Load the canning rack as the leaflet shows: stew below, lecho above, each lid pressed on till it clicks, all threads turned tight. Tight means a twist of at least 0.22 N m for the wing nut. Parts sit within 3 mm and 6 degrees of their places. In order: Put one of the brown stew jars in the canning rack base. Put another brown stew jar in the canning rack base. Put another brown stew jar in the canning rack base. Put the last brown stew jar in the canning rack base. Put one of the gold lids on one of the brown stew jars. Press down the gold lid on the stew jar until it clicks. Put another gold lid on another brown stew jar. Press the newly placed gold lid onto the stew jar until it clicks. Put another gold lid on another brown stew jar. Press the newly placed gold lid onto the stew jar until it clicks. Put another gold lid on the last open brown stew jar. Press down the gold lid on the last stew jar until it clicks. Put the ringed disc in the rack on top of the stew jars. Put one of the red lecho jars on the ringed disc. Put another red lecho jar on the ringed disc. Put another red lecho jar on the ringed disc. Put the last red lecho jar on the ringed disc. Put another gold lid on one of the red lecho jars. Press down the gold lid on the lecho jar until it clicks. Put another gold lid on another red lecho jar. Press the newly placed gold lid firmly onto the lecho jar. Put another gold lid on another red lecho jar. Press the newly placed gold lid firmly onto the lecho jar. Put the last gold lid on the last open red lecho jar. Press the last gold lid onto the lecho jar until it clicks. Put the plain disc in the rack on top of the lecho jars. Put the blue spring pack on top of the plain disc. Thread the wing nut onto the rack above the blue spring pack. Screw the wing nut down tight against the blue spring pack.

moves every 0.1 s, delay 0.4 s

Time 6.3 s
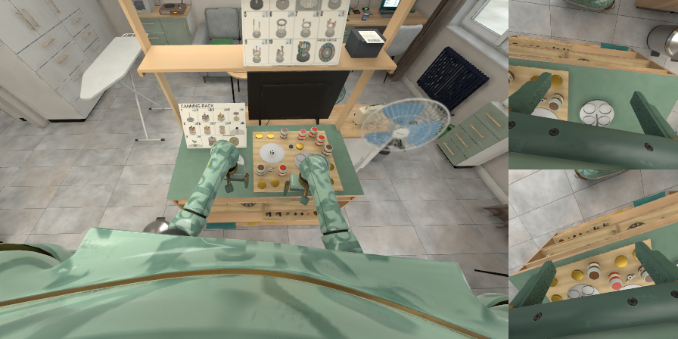C558 R547669323499600500400499509110e556611251 L477664330499600499400500509110e452610263 E505558

hold
L495500502501500500500
L488501505503500500500
L477504510507500499500
L465506514510500499500
L456506517512500499500
L454506519513500499500
L453506520513500498500
L454506520513500498500
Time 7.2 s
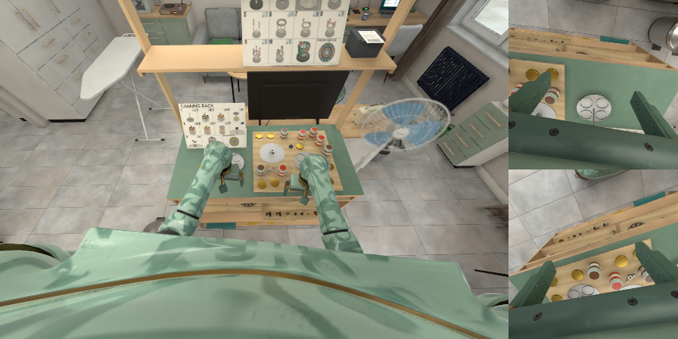C558 R547669323499600500400499509110e556611251 L468666334500600508400499509110e444611262 E505558

L454506519513500499500
L455506518513499499500
L463504515511499499500
L473503511508500499500
L485502506505500500500
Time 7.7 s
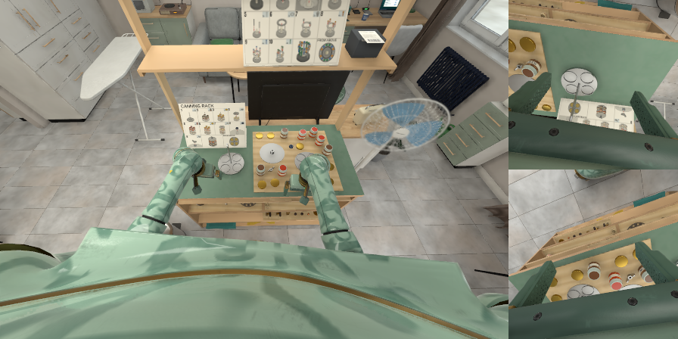C558 R547669323499600500400499509110e556611251 L444669344503595530400500509110e424610259 E505558

hold
hold
hold
hold
hold
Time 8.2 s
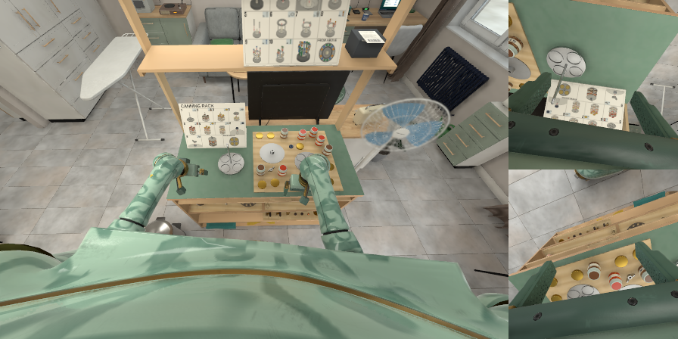C558 R547669323499600500400499509110e556611251 L432671350504591542400500509110e417609257 E505558

hold
R499498503501499500500 L500499500
R495496509503498501500e506499505
R490493517505496502500e512498510
R487491524508494502500e517496515
R484490528509493502500e522494519 L500500500
R483490528509492503500e527491522
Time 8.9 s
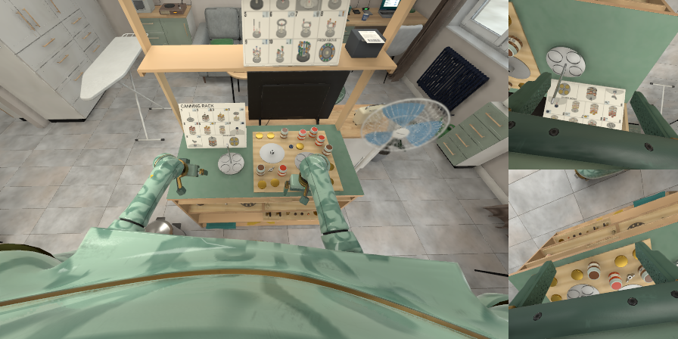C558 R546669324499600501400499508110e557611252 L432671350504591542400500509110e417609257 E505558

R486493526508491503500e531488524
R491497521507491503500e535484525
R500502515505493503500e538480525
R512507510502496502500e539477523
R525511506e539474521
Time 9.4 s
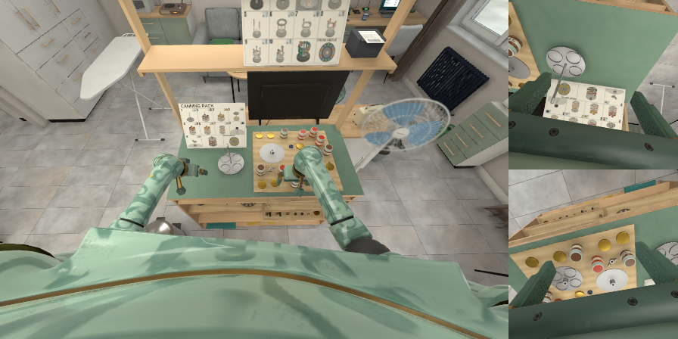C558 R538664337495599515400495495110e569607262 L432671350504591542400500509110e417609257 E505558

R537513503499501499500e539472517
R549513500498504498500e539470515
R556512498498507498500e536471511
R559509497498509498500e532472506
R558506497499510498500e527475504
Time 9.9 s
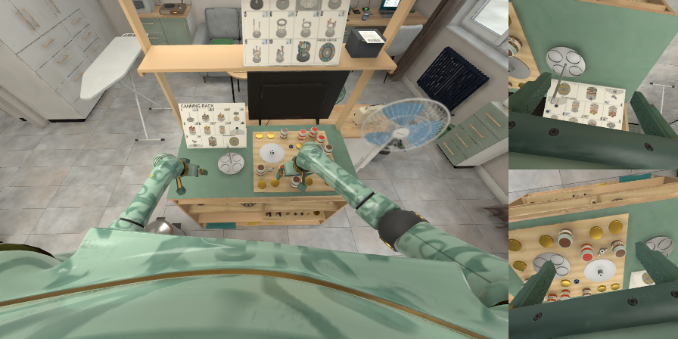C558 R544668343492598519401494487110e588595274 L432671350504591542400500509110e417609257 E505558

R550503497499509498500e521479502
R541501496499508498500e516484501
R529500497500506499500e511489500
R516499498
hold
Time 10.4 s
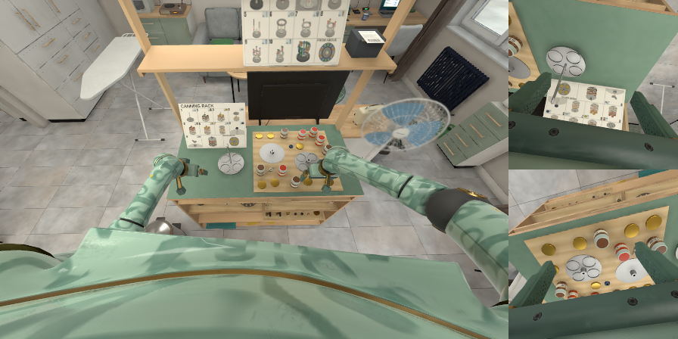C558 R573673343499598518400498502110e604581278 L431671350504591542400500509110e416609257 E505558

hold
hold
hold
hold
hold
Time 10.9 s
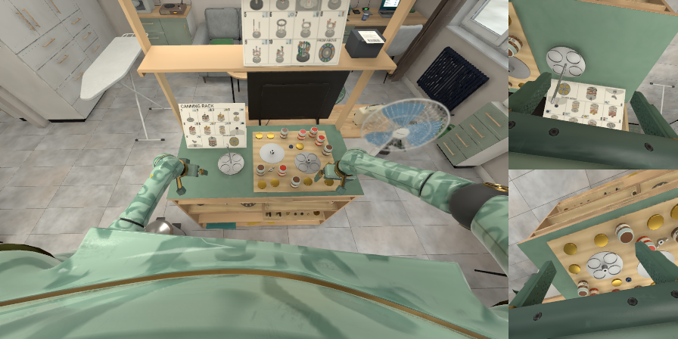C558 R584673342501598518400500509110e607578277 L431671350504591542400500509110e416609257 E505558

R500499500
Re501501501 Le496502500
hold
Re503503500 Le498506499
Re504503500 Le499507499
Re504504500 L500499499e498509499
Re504504500 Le498508499
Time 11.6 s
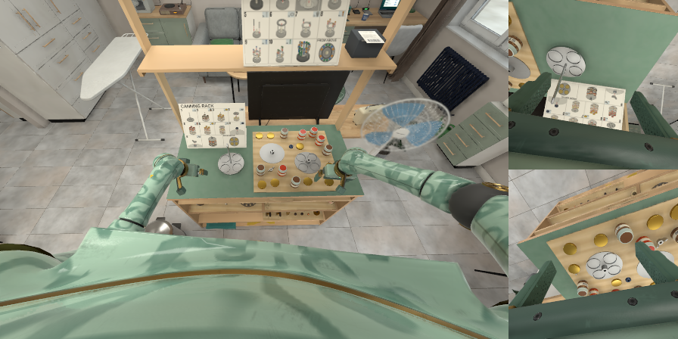C558 R584672342501598518400500508110e608577277 L432671350504591542400500509110e416608257 E505558

Re505505499 Le499510499
Re505506499 Le499511499
Re506506499 Le498512500
Re506506500 Le498513500
Re506507499 L500499500e498514500
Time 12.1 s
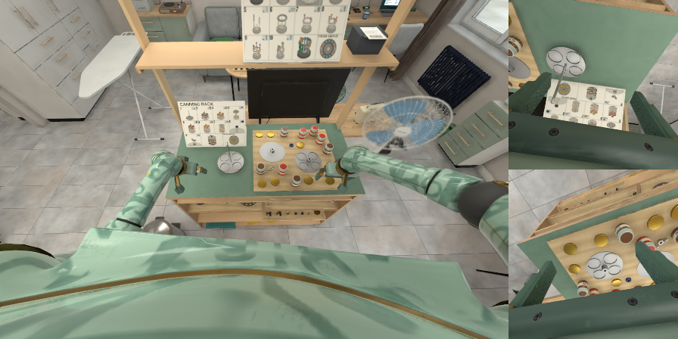C558 R584668342501598518400500509110e610575277 L431666349504591542400500509110e415609256 E505558

R500499500e506508499 Le498515500
Re506508499 Le499515501
Re506509499 Le499516501
Re506509499 Le499517501
R500499500e506510499 Le498518502
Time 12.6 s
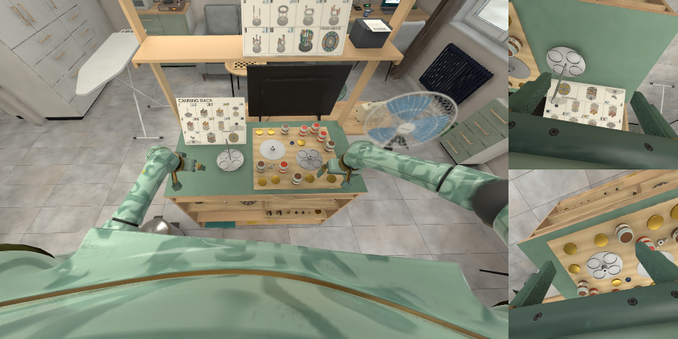C558 R584661342501598518400500509110e614572276 L431659349504591542400500509110e414609256 E505558

Re506510499 Le498519503
Re506511499 Le499520503
Re506511499 Le500520504
Re505511500 L501499499e500519504
Re505511500 Le500519505
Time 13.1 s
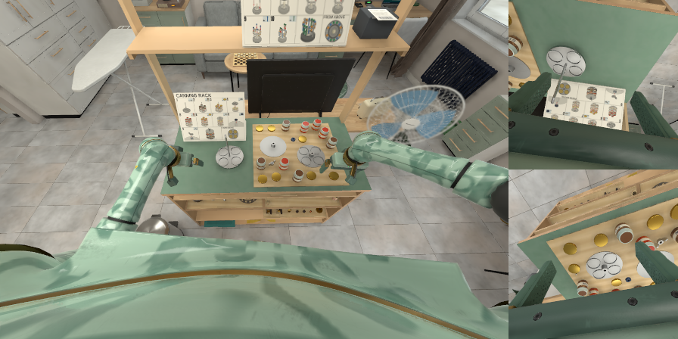C558 R584651342501598518400500508110e617567275 L431650349503591542400500509110e413609257 E505558

Re505511500 L500500500500500499500e499519506
Re505511500 L500500500e500519506
Re504511500 Le500519507
Re504512500 Le501519508
Re504512500 Le501519509
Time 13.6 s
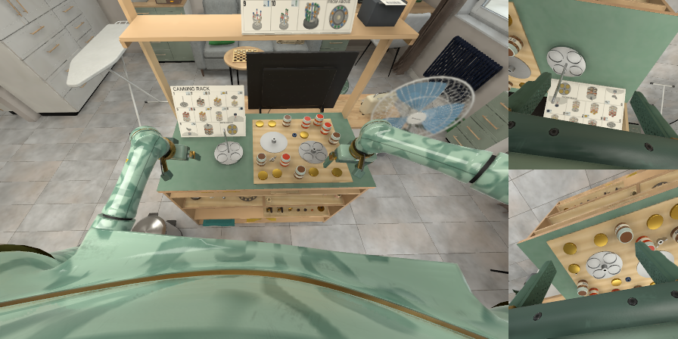C558 R584640341501598518400500508110e621562274 L432638349503591542400500509110e413608259 E505558

Re504512501 Le501519509
Re504512501 Le501519510
R500500500500501500500e503512501 L500500499e501519511
Re503512501 Le501519511
Re503513501 Le501518512
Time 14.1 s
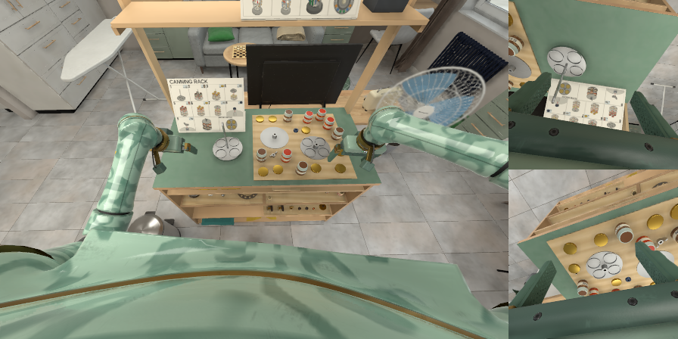C558 R584629341501598518400500508110e623557273 L431627348504591542400500509110e413607262 E505558

Re503513501 L501500500e501518513
Re503512501 L501500500499500500500e501517514
Re502512502 L500500499e500516514
Re502512502 Le498515513
Re502512502 Le495514513
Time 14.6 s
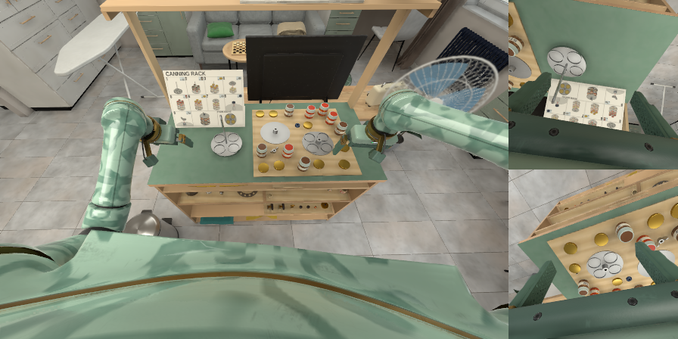C558 R584617340501598518400500509110e625552272 L431616347504590543400500509110e413606266 E505558

Re502512502 Le493513514
Re502512502 Le488510514
R499500500e502512502 Le483507514
Re502512503 Le478504514
Re502513503 Le475501514
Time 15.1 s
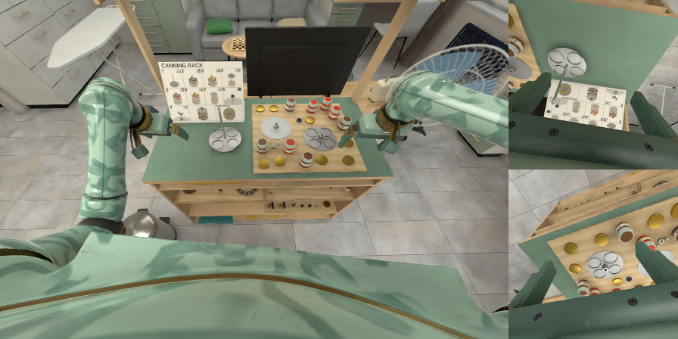C558 R584606338501598518400500509110e627547271 L431604346504591542400500509110e411603272 E505558

Re502513503 Le474498513
Re502512503 L500499499e475497512
Re501512503 Le477496512
Re501512503 Le480496512
Re501511503 Le483497511
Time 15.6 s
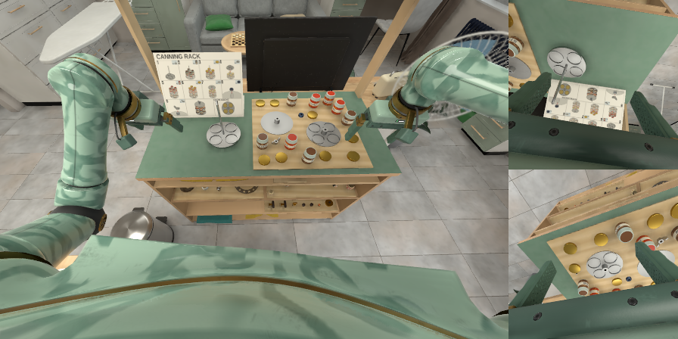C558 R583595336501598518400500509110e628543269 L431593344503591542400500509110e400593277 E505558

Re501510503 Le486498509
Re501509503 Le489498508
Re501508503 Le490498507
R500501499e500508503 Le492499506
Re500507502 Le493499505
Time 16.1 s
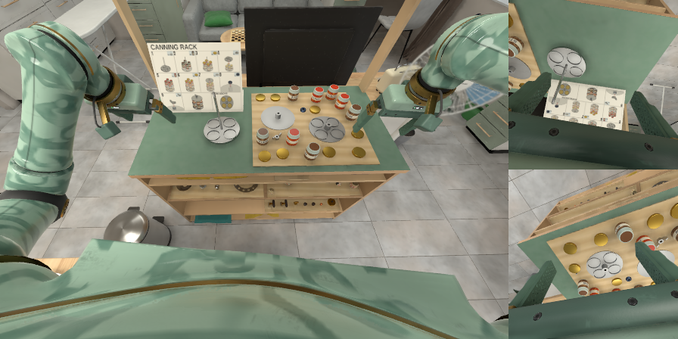C558 R583584333501598518400500509110e628538268 L431582341503591542400500508110e389580281 E505558

R500501500e500506502 Le494499504
Re500505502 L500500499e495499504
Re500505502 Le496500503
Re500504502 Le496500503
L500500500
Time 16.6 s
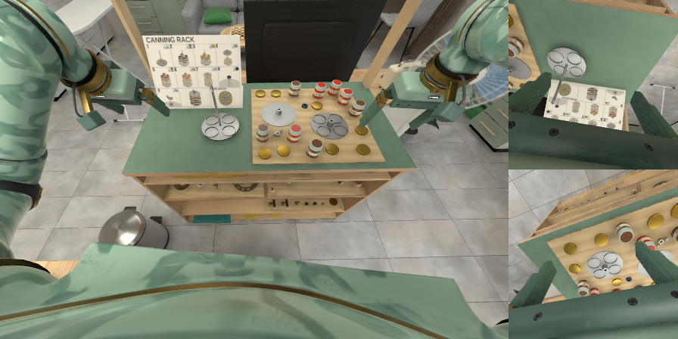C558 R583577331501598518400500509110e629535267 L430575339503591542400500509110e385571282 E505558

Re500503502 Le498501502
hold
L500501499
hold
hold
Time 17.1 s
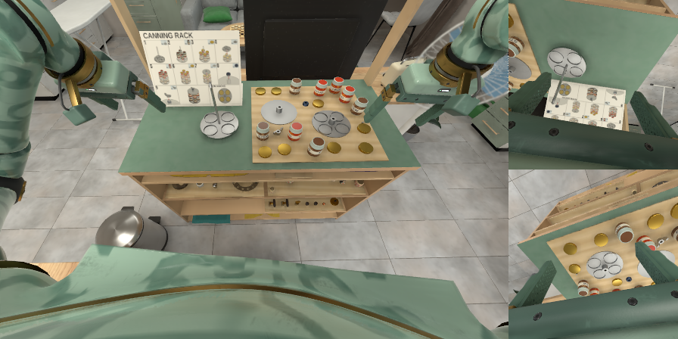C558 R583573330501598518400500509110e629533266 L430572338503591542400500509110e383567282 E505558

hold
hold
L500499500
R500499499e500502501 Le497499502
Re500504502 L500499499e496498503
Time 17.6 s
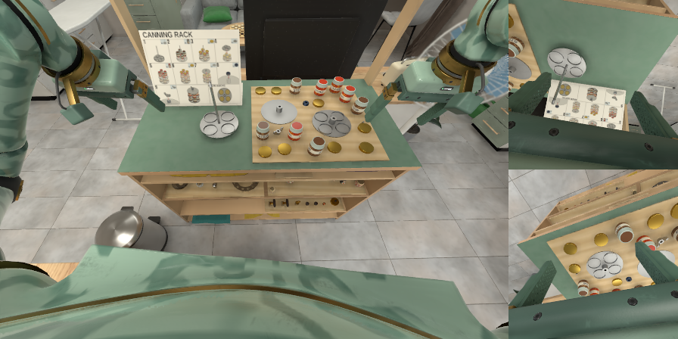C558 R583573330501598518400500509110e629532266 L430571337504591542400500509110e383567282 E505558

Re500506503 Le495498505
Re500506503 Le495498506
R500499500e500508504 L500499499e494498506
Re500509504 Le494498507
Re500510505 Le494499507
Re500510505 L500499500e495499507
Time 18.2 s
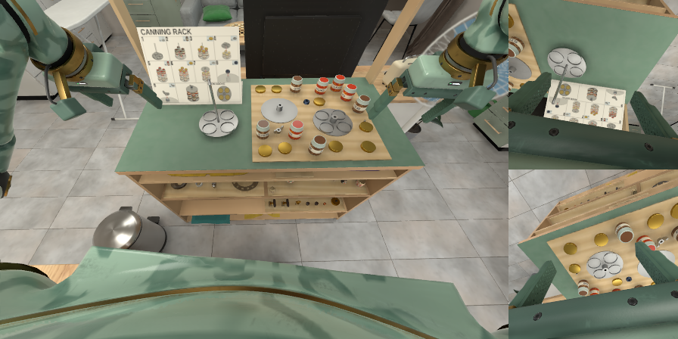C558 R583567328501598518400500509110e629529265 L430566335503591542400500509110e381561282 E505558

Re500509505 Le495499506
Re500509505 Le496500506
Re500509505 L500499499e496501506
Re500509505 L500500499e497502506
Re500509505 Le497502506
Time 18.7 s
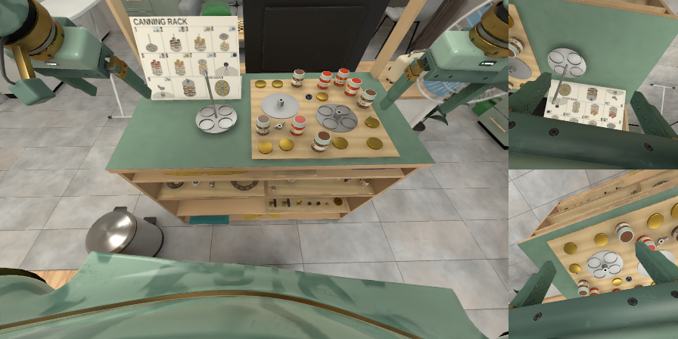C558 R582558324501598518400500509110e629525263 L430556332503591542400500509110e378551282 E505558

R500501499e499510505 Le498502506
Re499508504 Le498502505
R500500500e499505503 L501500500e499502504
R500500500e499504503
Re500502501 L500500499
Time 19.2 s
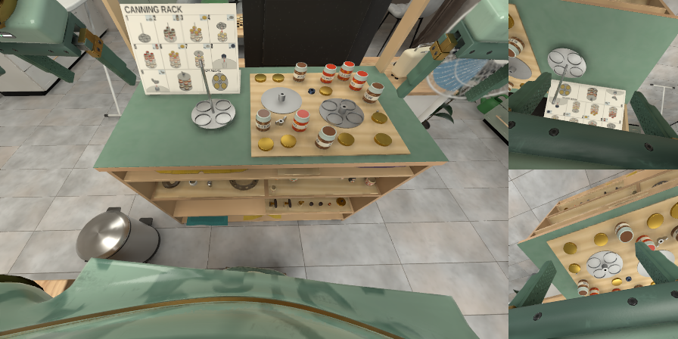C558 R582548319501598518400500509110e628520261 L429546327503591542400500509110e376541281 E505559

hold
hold
hold
hold
B501499503
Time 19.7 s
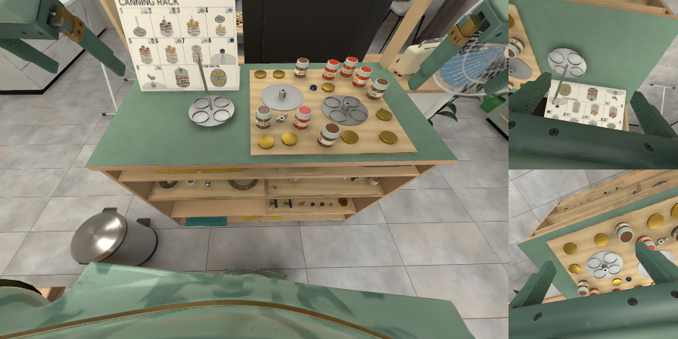C558 R582544318501598518400500509110e628518260 L429542326503591542400500509110e375537280 E505558

B504498508
B508497514
B511495521
B514493528
B517492534
B520491538
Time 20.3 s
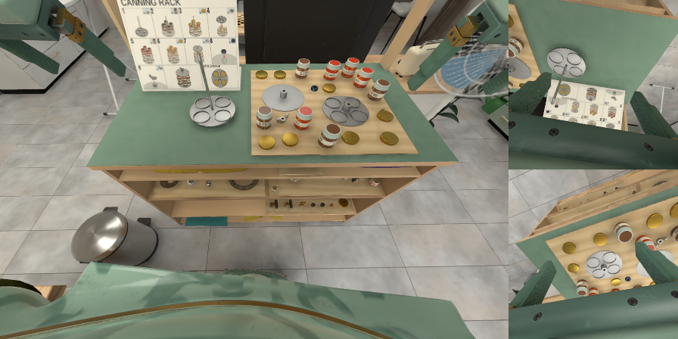C558 R582544318501598518400500509110e628518262 L429542326503591542400500509110e375537281 E505558

B523490543
B524489547
B525488550
B526488552
B528488553
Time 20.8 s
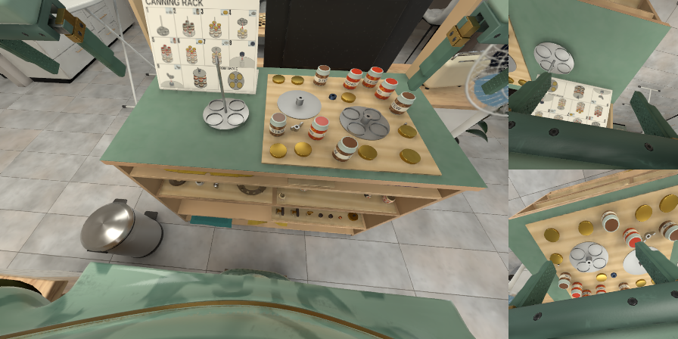C558 R582544318501598518400500509110e628518264 L429542326503591542400500509110e375537280 E505558

B528488552
B527488552
B525489550
B525489548
B523489544
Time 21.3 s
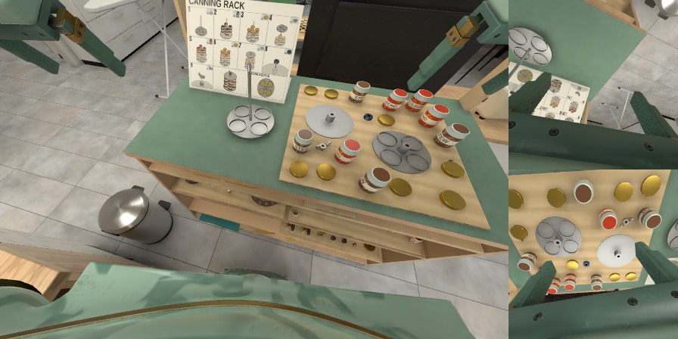C558 R582544318501598518400500509110e628518264 L429543326503591542400500509110e375537279 E505558

B520490540
B518492536
B515493530
B512494523
B509496516
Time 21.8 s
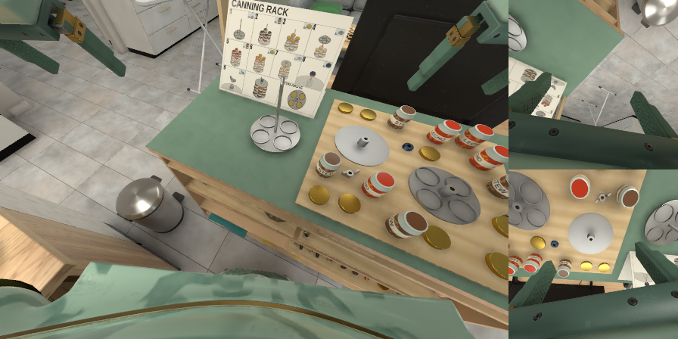C559 R582545318501598517400500509110e628518260 L429543326503591542400500509110e375537280 E505558

B505498510
hold
hold
hold
hold
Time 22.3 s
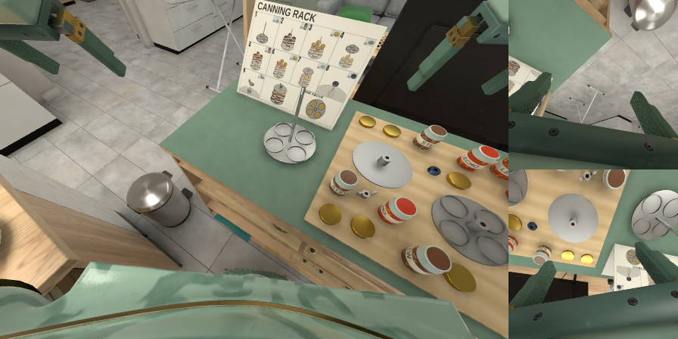C559 R582545318501598517400500509110e628518261 L429543326503591542400500509110e375537280 E505558

hold
hold
hold
E489496
E465488
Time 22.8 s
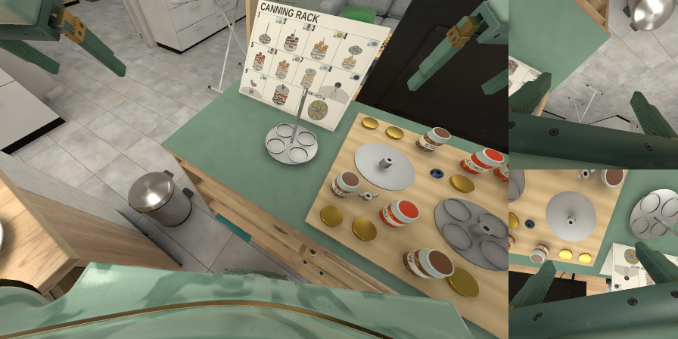C558 R582544318501598518400500509110e628518260 L429543326503591542400500509110e376537280 E505558

E431476
E398465
E373457
E362453
E365454
E382459
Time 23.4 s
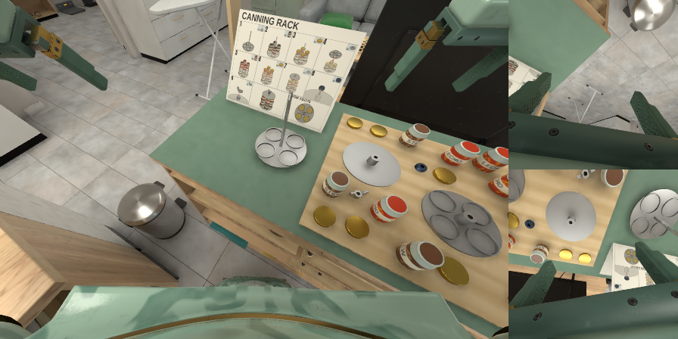C555 R566545330498598518400500492110e621519281 L415544311496591542400500491110e369538258 E495555

E411469
E447482
hold
hold
hold
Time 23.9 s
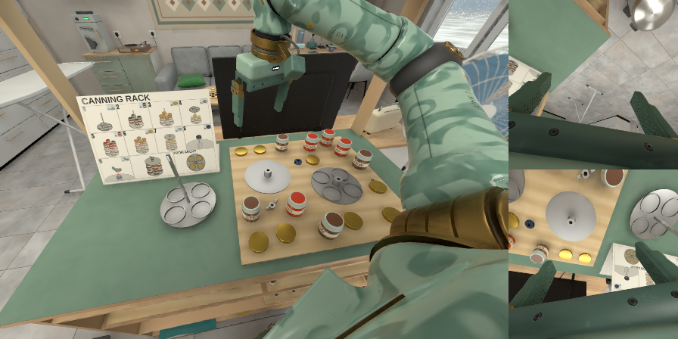C542 R489550346488598513428500430110e563524344 L384548236470591530429500430110e383543166 E456542

hold
hold
hold
R501505496500495500500
R501511492500489500464
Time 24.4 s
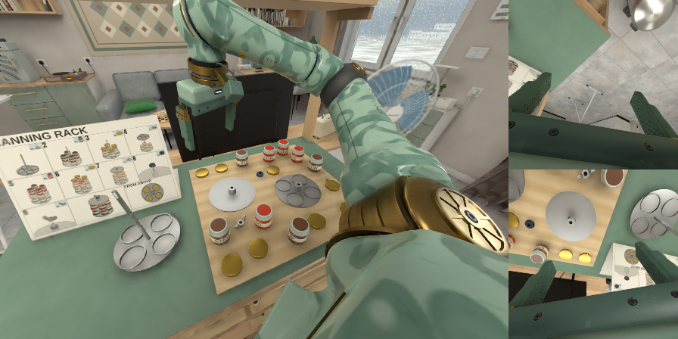C539 R474551344486598511438500421110e547525351 L385549220467591526439500421110e393544150 E448539

R501519487500482500500
R501526482500476500500
R501532479500472500500
R501535478500471500500
R501538478500471500500
R501540478500472500500
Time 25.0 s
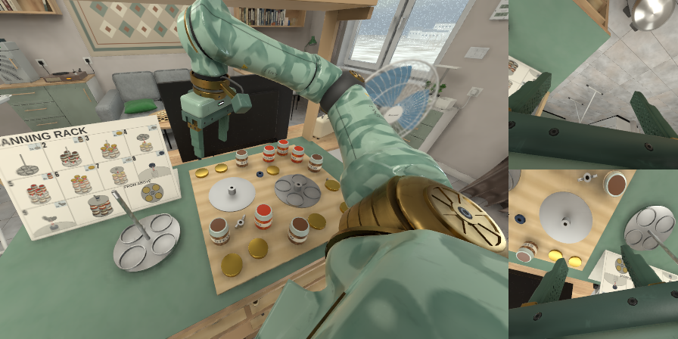C539 R474559338484598507460500408074e549530352 L385549220467591526439500421110e393544150 E448539

R502542478499471500500
R503543480499471500500
R504544481500472500500
R504543482500474500500
R502534487500480500500
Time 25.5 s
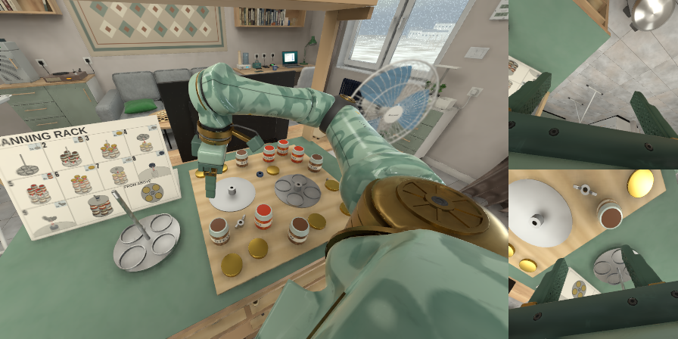C539 R475580327483598498513500401074e550543353 L385549220467591526438500421110e393544150 E448539

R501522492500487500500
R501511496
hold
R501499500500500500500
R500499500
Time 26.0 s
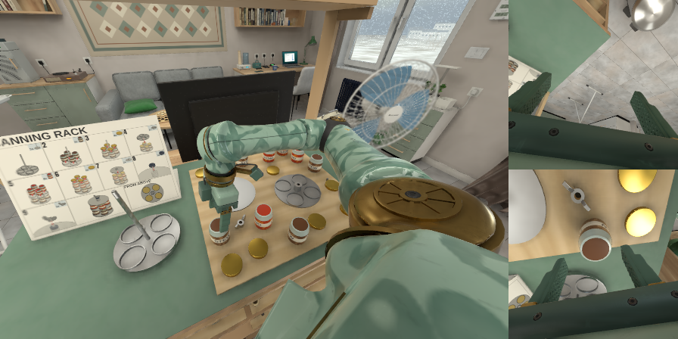C539 R476600319485598491551500414074e551555351 L385549220467591526439500421110e393544150 E448539

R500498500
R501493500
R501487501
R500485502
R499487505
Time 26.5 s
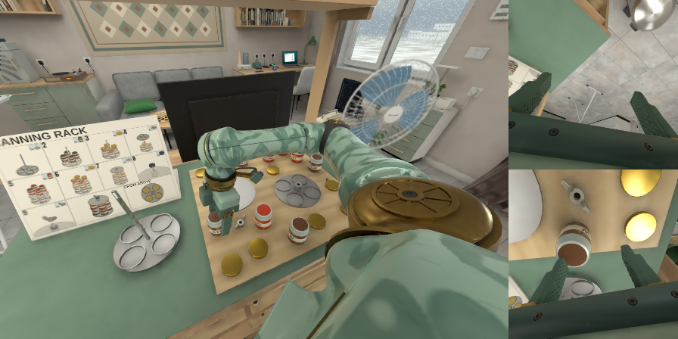C539 R476600319485598491553500415074e551555351 L385549220467591526439500421110e393544150 E448539

R496498510
R494511514
R494515513
R495511510
R497506505
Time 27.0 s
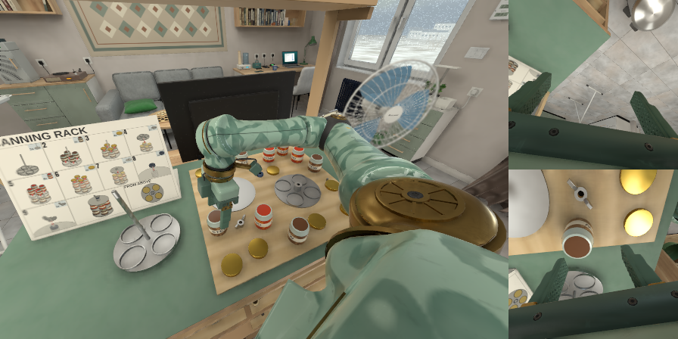C539 R475595321485598491553500415074e550553352 L385549220467591526439500421110e393544150 E448539

hold
hold
hold
hold
R500507500
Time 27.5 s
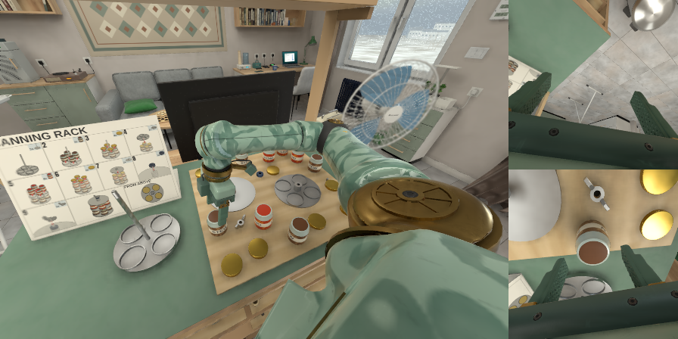C539 R473600326485598491553500415074e550555351 L385549220467591526439500421110e393544150 E448539

R499515499
R499521499
R499523499
R499521499e500514497
R499516499
R499508499
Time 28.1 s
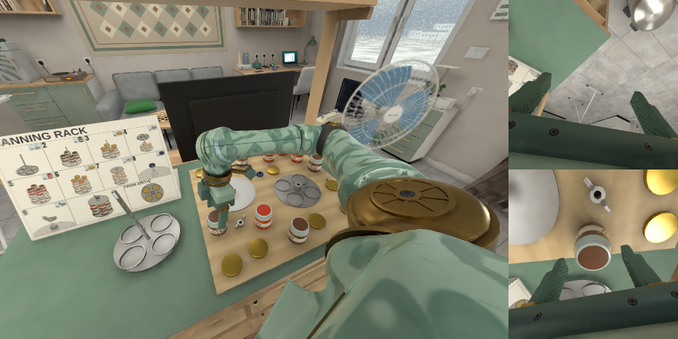C539 R473606325486598491553499415074e550558351 L385549220467591526439500421110e393544150 E448539

hold
R501500500
R501500500500500500467
hold
hold
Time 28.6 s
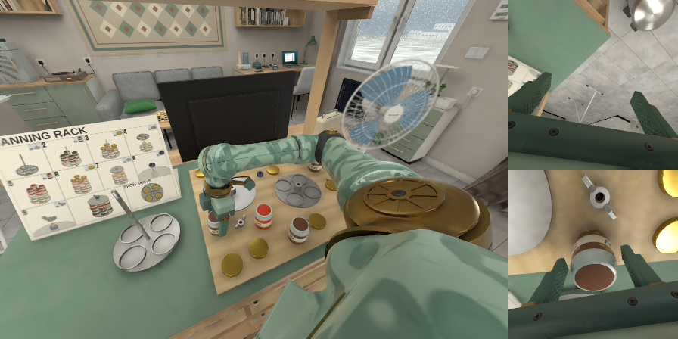C539 R472613325485598491552500415074e550562350 L385549220467591526439500421110e393544150 E448539

hold
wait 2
R500491500
R498482499
R487476494
R474476488500499500500
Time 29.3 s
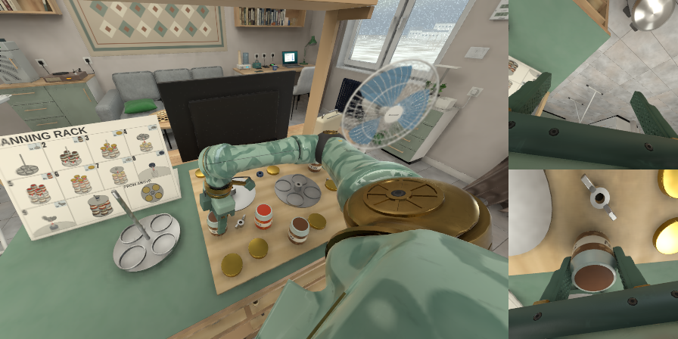C539 R472613325485598491552500415054e550562350 L385549220467591526439500421110e393544150 E448539

R463481483
R457486479
R454489477501501501500
R456490477
R465492482
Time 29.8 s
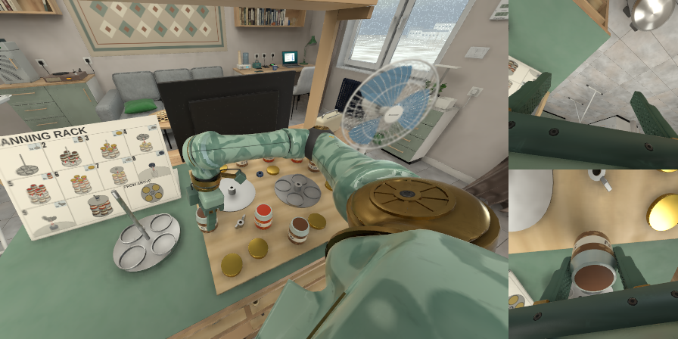C539 R462603321486599490553499415054e537559351 L385549220467591526439500421110e393544150 E448539

R477495488
R489497495
hold
hold
hold
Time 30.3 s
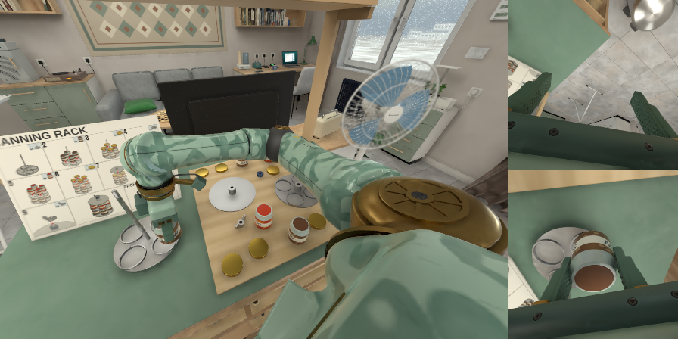C539 R442599311486599491553500415054e515558347 L385549220467591526439500421110e393544150 E448539

R495505501
R489511503
R488515503
R491515502
R495515501
R498514501
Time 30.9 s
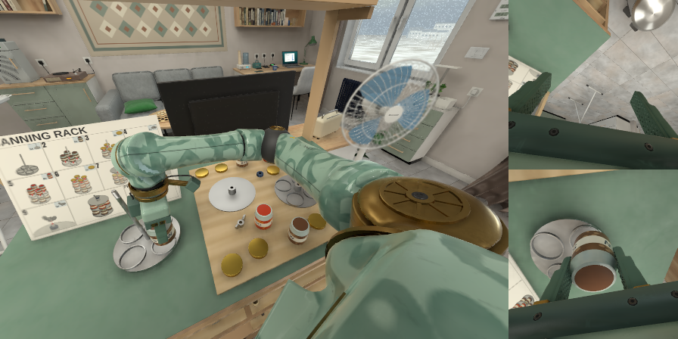C539 R440600311485599491553500415054e512559346 L385549220467591526439500421110e393544150 E448539

R500513500
R501511499500500500514
R501506499
hold
hold
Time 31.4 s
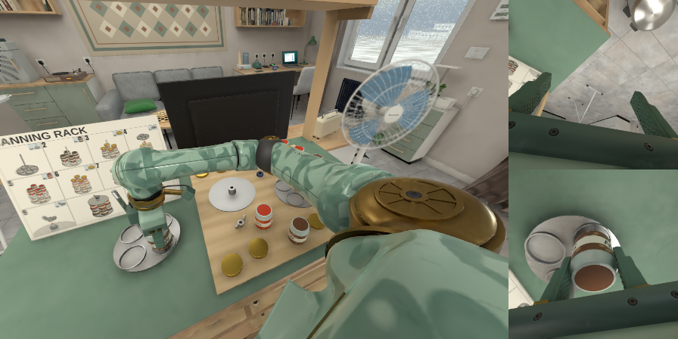C539 R436609312485599491552500415054e511565344 L385549220467591526439500421110e393544150 E448539

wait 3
R501489501e500497500
R503478503
R507470510
R512468519500500500506
R518475534
